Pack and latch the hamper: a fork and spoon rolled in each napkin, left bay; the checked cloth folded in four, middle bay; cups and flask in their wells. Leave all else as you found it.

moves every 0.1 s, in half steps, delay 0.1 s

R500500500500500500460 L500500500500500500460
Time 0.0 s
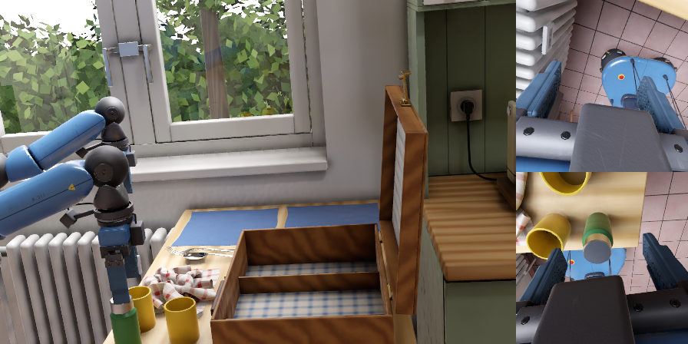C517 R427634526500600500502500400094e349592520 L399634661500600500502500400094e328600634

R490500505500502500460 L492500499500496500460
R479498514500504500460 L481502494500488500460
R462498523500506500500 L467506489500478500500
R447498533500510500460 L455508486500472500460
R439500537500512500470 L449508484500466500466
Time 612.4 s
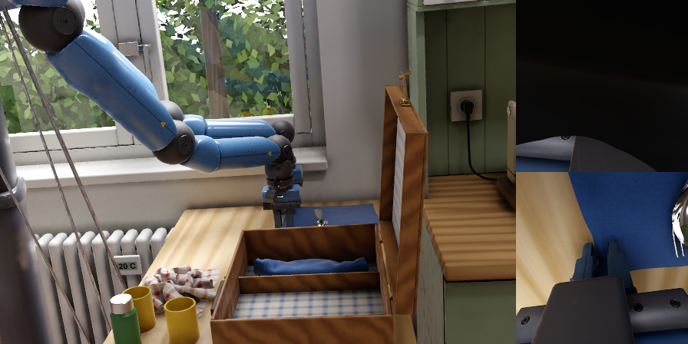C517 R502667652501600500599500489017e446584600 L506667695501600500599499489019e430587678

L498508500500500502497
R496508498498500502497
L496506500500500502497
R498508498500500500497
L498508500500500500497
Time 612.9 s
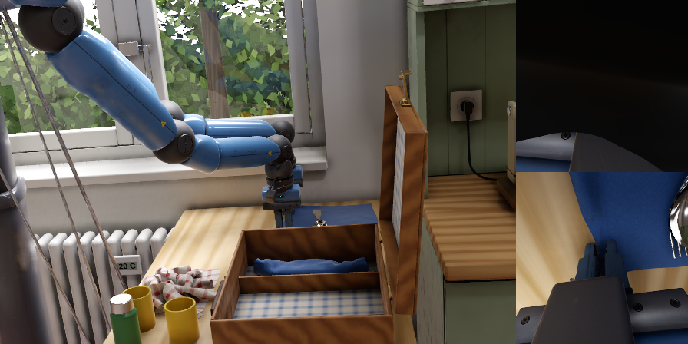C517 R502667652500600500599500489012e446584600 L506667695500600500599500489012e431587678

R498508498498500502497
L496508500500500502497
R498506498
L498506500500500502497
R498508498500500500497
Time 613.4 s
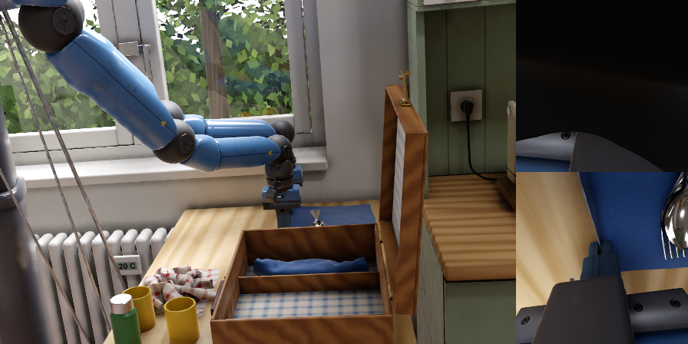C517 R502667652500600500599500489003e446584600 L506667695500600500599500489004e431587678

L498508500
hold
R500508498500500502508 L500508500
L500506500500500500508
R502508498 L502508500
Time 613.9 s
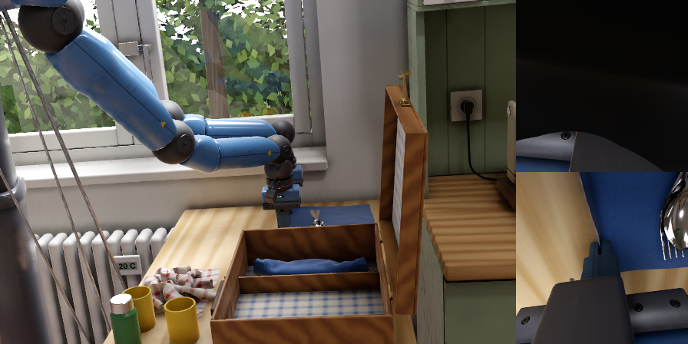C517 R502667652501600500599499490002e446584600 L506667695500600500599500489002e431587678

hold
R504506498 L502508500
L502508500
R504508498
R504508498 L504508500
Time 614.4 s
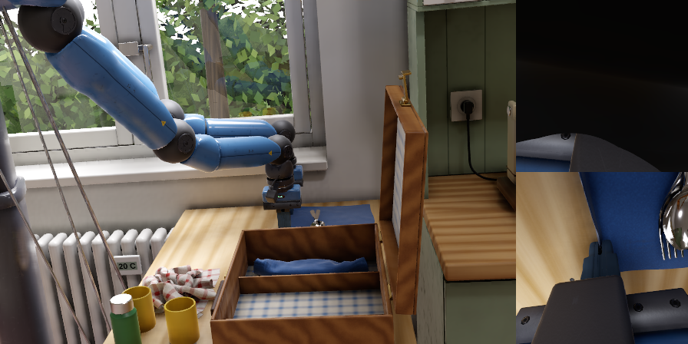C517 R502667652500600500599500490002e446584600 L506667695500600500599500489002e431586678

R504508498
R504508498
R504508498 L504506500
R504508498
R504508498 L504508500
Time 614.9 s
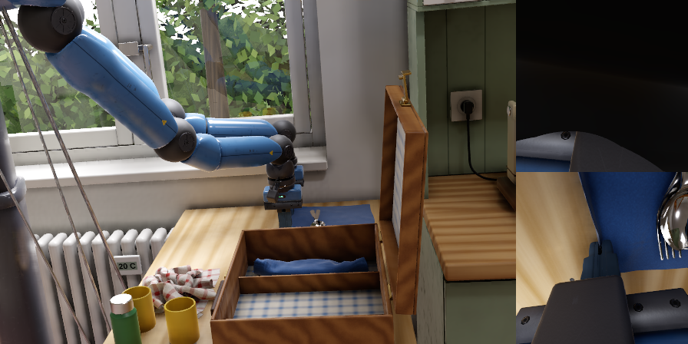C517 R503667652500600500599500490002e447583600 L507667695500600500599500489002e432586678

R504508498 L504508500
R504506498
R504508498 L502506500
L504506500
R504508498 L504508500
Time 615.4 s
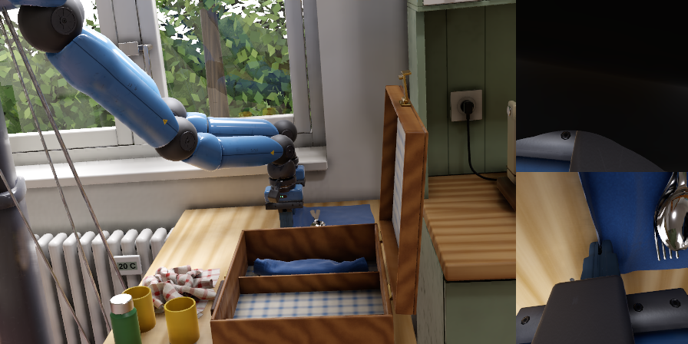C517 R503667652500600500599500490002e448583600 L507667694500600500599500489002e433585678

hold
R504508498 L502508500
L504508500
R504506498
R504508498
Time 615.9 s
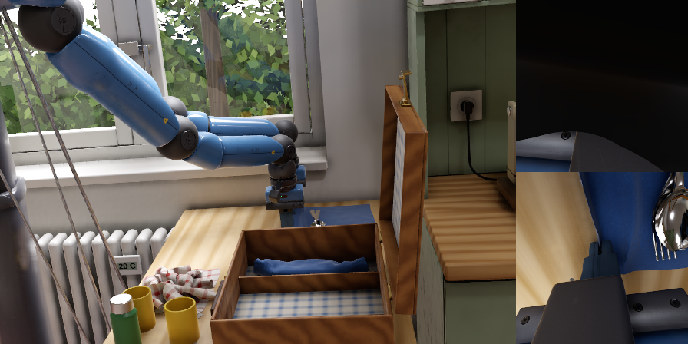C517 R504667652500600500599500490002e448582601 L508667694500600500599500489002e434584678

L502508500
hold
hold
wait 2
R502506498500500500490 L500508500500500502490
hold
